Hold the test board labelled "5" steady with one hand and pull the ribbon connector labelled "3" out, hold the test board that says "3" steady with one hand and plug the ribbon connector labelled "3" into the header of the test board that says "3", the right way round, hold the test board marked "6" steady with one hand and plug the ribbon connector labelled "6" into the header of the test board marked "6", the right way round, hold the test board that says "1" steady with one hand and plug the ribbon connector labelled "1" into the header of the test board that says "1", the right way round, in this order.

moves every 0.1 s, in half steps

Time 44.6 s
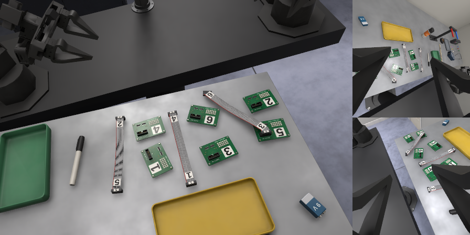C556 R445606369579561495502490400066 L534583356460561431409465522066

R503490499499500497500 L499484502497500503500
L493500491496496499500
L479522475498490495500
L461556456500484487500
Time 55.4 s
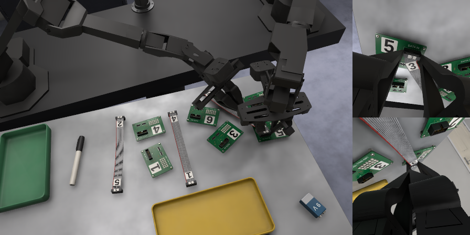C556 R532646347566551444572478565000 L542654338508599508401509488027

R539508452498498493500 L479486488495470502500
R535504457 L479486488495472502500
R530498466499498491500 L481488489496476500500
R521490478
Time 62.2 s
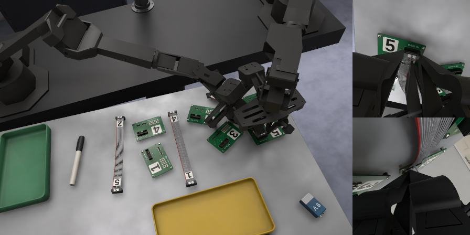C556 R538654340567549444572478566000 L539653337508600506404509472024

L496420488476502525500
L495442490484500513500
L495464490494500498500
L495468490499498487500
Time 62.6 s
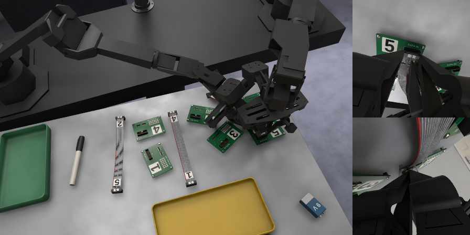C556 R538654340567549444572478566000 L539653337504600504404505473024

L493464489499498485500
L494442487491500497500
L494418487483502513500
L494414487477502521500
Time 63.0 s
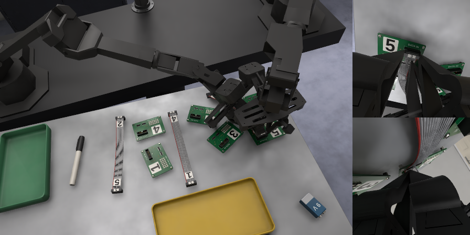C556 R538654340567549444572478566000 L539653337508600506404509472024

L494418487476502525500
L494442487484502513500
L492464486494500500500
L492468486498498489500
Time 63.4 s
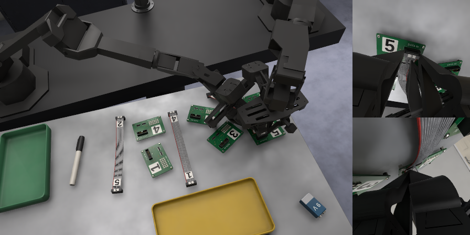C556 R538654340567549444572478566000 L539653337504600505404505473024

L492466486497498484500
L494442487489500496500
L495420485481500512500
L497414486479502516500
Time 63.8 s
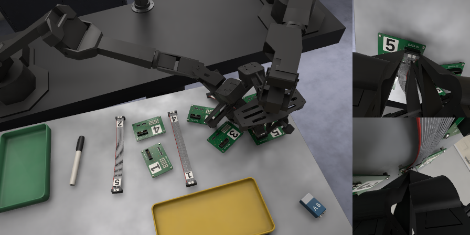C556 R538654340567549444572478566000 L539653336508599506404510472024

L495414485479502516500
L495412485
hold
hold
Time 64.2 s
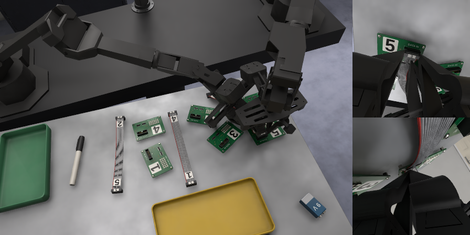C556 R538654340567549444572478566000 L539653337506600506404508472024

L495412483477500517500
L495416483475500523500
L494440483483500513500
L492464482492498499500
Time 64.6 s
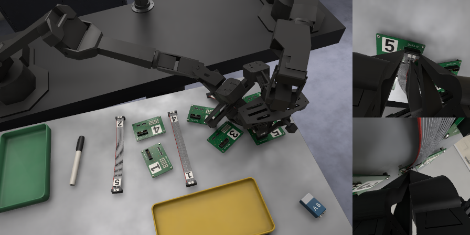C556 R538654340567549444572478566000 L539653337502600505404503473024

L492470482496498488500
L494466483497496486500
L494444483488498498500
L495420483478500513500
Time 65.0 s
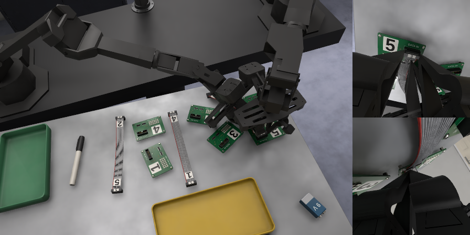C556 R538654340567549444572478566000 L539653336508599507405510472024

L495416483475502523500
L495418483473502526500
L495442485482500515500
L495464485492498499500
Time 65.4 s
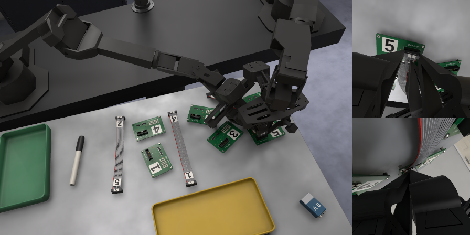C556 R538654340567549444572478566000 L539653337502600504404503473024

L495468485496498488500
L495464485497496484500
L495440485489498496500
L495416485481500512500
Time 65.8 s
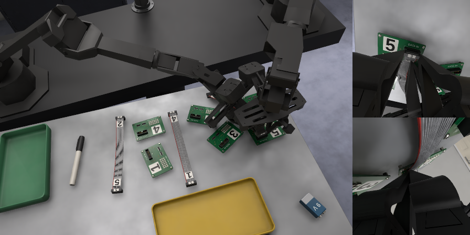C556 R538654340567549444572478566000 L539653336508599506405510472024

L495410483479500516500
L495408483477500515500
hold
hold
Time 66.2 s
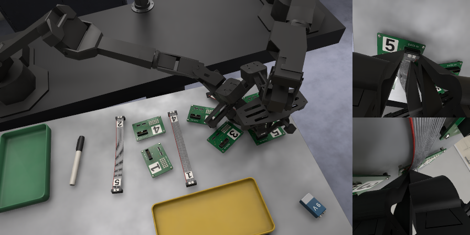C556 R538654340567549444572478566000 L539653337505600506404507472024

L494408483475500516500
L494412483475502521500
L494436483483500513500
L492462482492500499500
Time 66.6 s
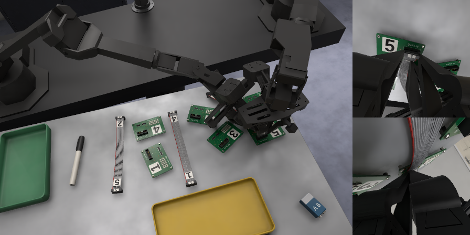C556 R538654340567549444572478566000 L539653337501600505404503472024

L494466483495498490500
L493462485497498486500
L493440485488498498500
L495416485478500513500
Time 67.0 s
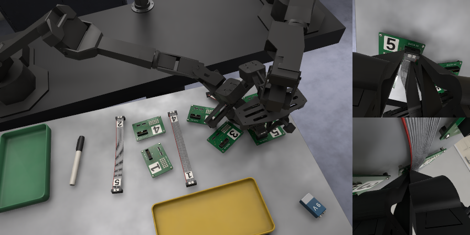C556 R538654340567549444572478566000 L539652336508599506405509472024

L495414485475502523500
L495418485473502526500
L497458490487500512500
L500500496501500496500
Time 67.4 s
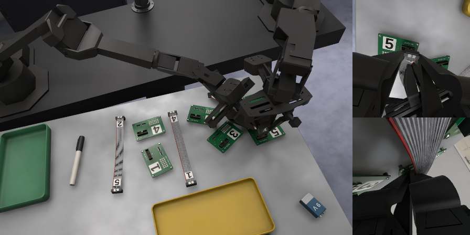C556 R538654340567549444572478566000 L539647335499600500404499472024

L499508497505500491500
L497510497
hold
L495492496
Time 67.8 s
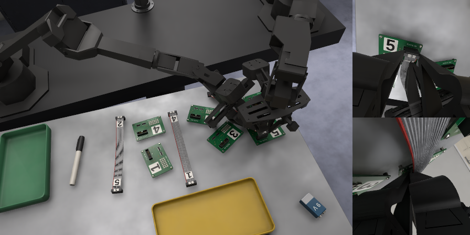C556 R538654340567549444572478566000 L540650336503600503404504472024

hold
hold
R484528492505504508500 L495446490488500504500
R497424490503502492500 L495410483480500508500
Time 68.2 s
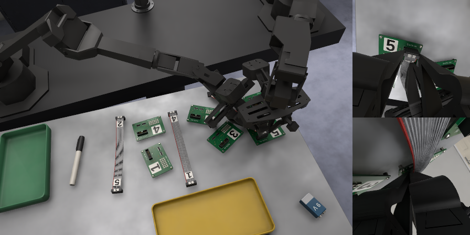C556 R538654340567549444572478566000 L540650335503600503404504472024

R491384501502502488500 L495402483478500509500
R483362511496500488500
R473350522484488498500
R465360526470474512500
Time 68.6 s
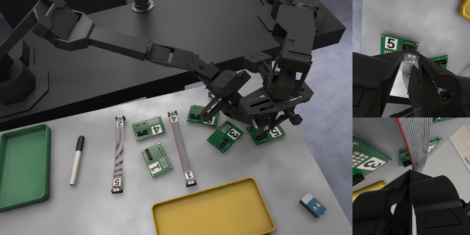C556 R534647342566550444571482568000 L539645335502600499404501472024

R458384523459462525500
R452402514454456532500
R452414510453456536500
R453420506453456536500
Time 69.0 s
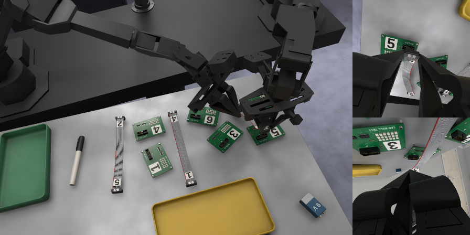C556 R526643345566554448553516583000 L539644335502600499404501472024

R457426506453456536500
R462428505453456536500 L499446491488500504500
R464430504453456536500
R467432503452458538500
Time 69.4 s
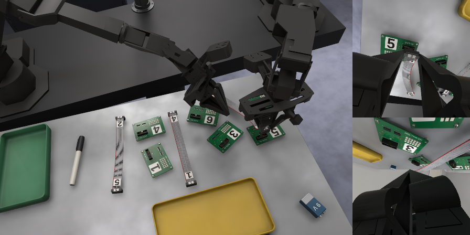C556 R520642346564559450522548585000 L539644335502600499404501472024

R471434502452458538500
R477436504452458538500
R483438506452456538500
R486442508452456538500
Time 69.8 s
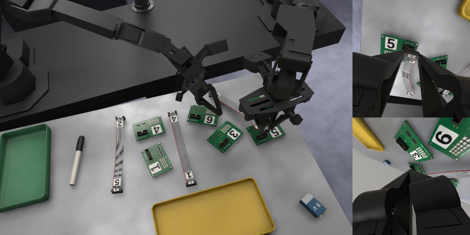C556 R516642346559563450485570570000 L539644335502600499404501472024

R492462505453454540500
R497480503454454543500
R502482501454454543500
R506482500454456543500 L497450490
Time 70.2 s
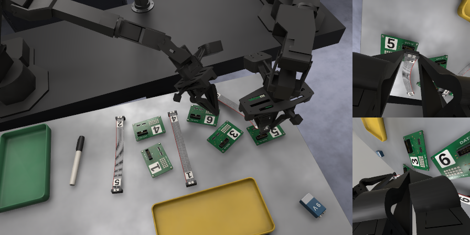C556 R514643346555566449449575543000 L539644335502600499404501472024

R509488499453456542500 L489464494496494500500
R511490498452456544500 L477476498503488499500
R517490495452454544500 L448470496505474498500
R520490492452454544500 L420470492503462497500
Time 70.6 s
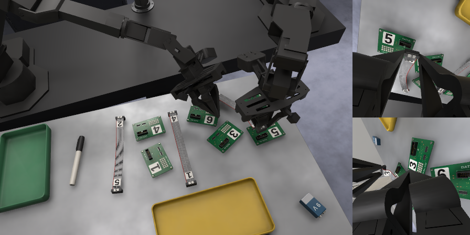C556 R515644346550567445423564508000 L536642334503600502407503463024

R522492491452456544500 L402472488501454498500
R525494490453458540500 L398482488496452499500
R527498491458462538500 L408504490496456499500
R527502491465466532500 L421520490496462499500
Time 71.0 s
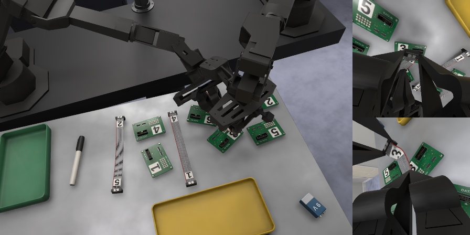C556 R517647344547566441412541476000 L521642333504600503420505440024

R526512486475476521500 L445534493496476499500
R527520480485486507500 L467536496496486499500
R525518479 L484528498
R521508478
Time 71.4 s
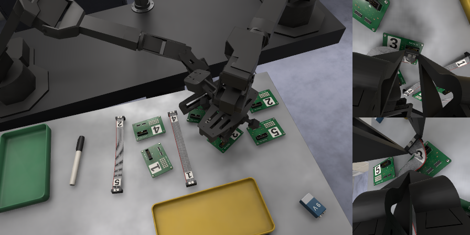C556 R520653342546565439411531466000 L517648332505600503426506433024

R516498485
R512492490
R506502496501500498500
R498510499502502501500
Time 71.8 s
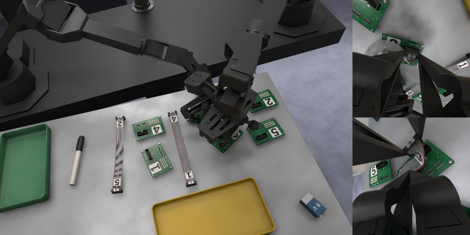C556 R520655341546565439411531466000 L517649332506600503426506433024

R498510499
hold
hold
L489498500
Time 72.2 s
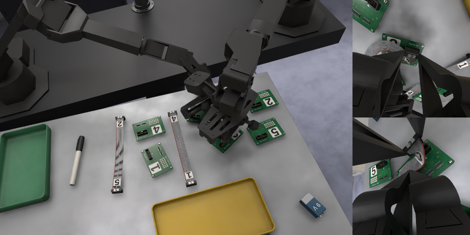C556 R520655341546565439411531466000 L517649332506600503426506433024

L487502501
R498510499 L487504501
L489502500
hold
